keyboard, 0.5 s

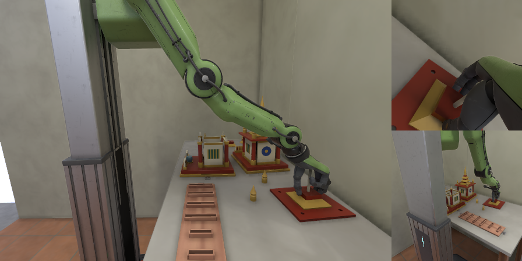R 357 312 526, 0 100 0, 99 0 10, 46, tips 15 16 124, 24 78 125, 6 78 125, -10 35 64. Base. Camera 354, -1 19 98, 100 3 0

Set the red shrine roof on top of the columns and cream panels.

> d2 r50 w1 x15
